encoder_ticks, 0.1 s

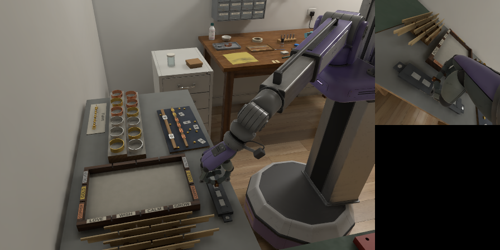R joints -41 83 199 -23 -56 47, 658 471 38, -5 3 -100, 100 6 -5, 0, tips 18 35 104, 19 57 103, 7 34 80, -8 30 73, -18 31 65. Torso joints 683. Base. Camera 824 1043 652, -12 -82 -56, -99 15 -1
1582,2987,199,1790,1415,2579,0,18,35,104,19,57,103,7,34,80,-8,30,73,-18,31,65,683,0,0,2048

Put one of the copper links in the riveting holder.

1553,2979,218,1782,1414,2621,0,16,36,103,20,56,103,7,34,79,-9,30,72,-17,32,66,683,0,0,2048
